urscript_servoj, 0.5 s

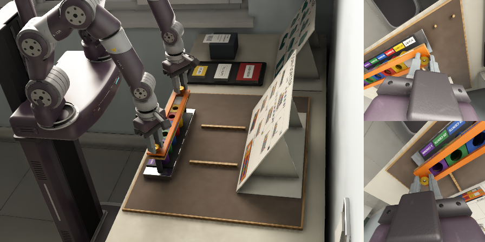R joints -7 8 40 113 0 19 -147, 344 -156 140, 0 0 -100, 45 89 0, 24. L joints -4 11 36 116 0 17 147, 343 171 138, 0 0 -100, 61 79 0, 23. Torso joints 749. Base. Camera 804 -1191 1071, -26 75 -60, 96 24 -12
servoj([-0.1137, 0.1382, 0.7052, 1.9683, 0.0067, 0.3290, -2.5621]) # right
rq_move(191) # right
servoj([-0.0673, 0.1936, 0.6255, 2.0251, -0.0078, 0.2986, 2.5581]) # left
rq_move(193) # left
set_torso([0.749])
set_base([0.000, 0.000, 0.0000])

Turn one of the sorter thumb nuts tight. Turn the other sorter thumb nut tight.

servoj([-0.1134, 0.1397, 0.6999, 1.9756, 0.0070, 0.3242, -1.5357]) # right
rq_move(224) # right
servoj([-0.0673, 0.1868, 0.6281, 2.0360, -0.0104, 0.2800, 1.5373]) # left
rq_move(220) # left
set_base([0.000, 0.000, -0.0001])
